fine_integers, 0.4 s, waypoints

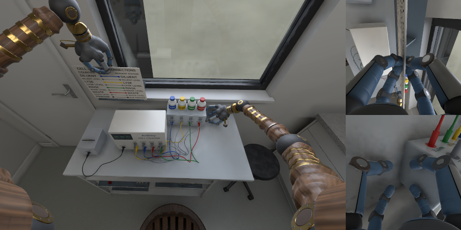R 823 -287 879, 25 65 -72, 60 48 64, 62, tips 0 -45 179, 41 -10 177, -2 37 176, -44 0 179. L 742 339 1361, 27 -1 -96, 70 69 19, 2, tips 0 11 177, 10 -1 178, 1 -11 178, -10 1 178. Base. Head 0 50. Camera 117 -6 1756, 64 0 -77, 0 -100 0
82334,-28735,87856,-10757,-26866,-11788,6197,0,-4474,17919,4079,-955,17700,-218,3682,17589,-4444,33,17920,74170,33850,136082,11342,26486,1469,242,0,1142,17724,1049,-89,17782,95,-1060,17800,-1010,95,17772,0,0,0,13,8743

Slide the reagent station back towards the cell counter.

82309,-26748,87771,-10676,-26882,-11680,8596,0,-4455,17935,6299,550,18180,1353,6068,18120,-4449,34,17915,74126,34026,136196,11306,26418,1471,0,100,-1257,16024,-2851,611,14382,-102,2940,14300,2490,-1312,14972,0,1,6,17,8745
